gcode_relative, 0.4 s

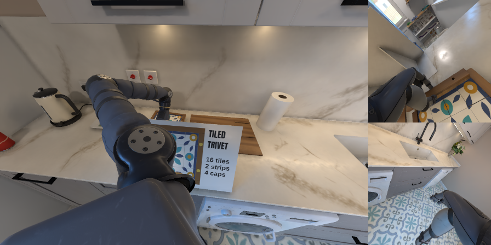R 424 -439 278, 0 0 -100, 100 0 0, 96, tips 15 -12 123, 21 106 124, 4 106 125, -13 107 122, -28 104 102. L 164 588 58, 0 0 -100, 58 81 0, 6, tips 17 -31 124, 18 -60 125, 6 -45 63, -10 -43 56, -22 -42 51. Base. Head 66 43. Camera 83 76 598, 30 67 -68, 91 -41 0

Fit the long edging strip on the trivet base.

T2 G91 G1 X-1.4 Y-0.4 Z-0.4 A0.0 B0.0 C0.0 S0.0
